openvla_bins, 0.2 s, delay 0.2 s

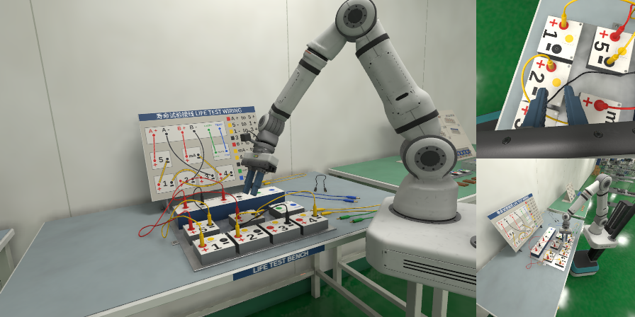R 38 100 863, -31 93 -20, -70 -8 71, 23. Base. Camera 421, -7 -98 -19

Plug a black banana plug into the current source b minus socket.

148 117 152 140 166 118 52 128 128 128
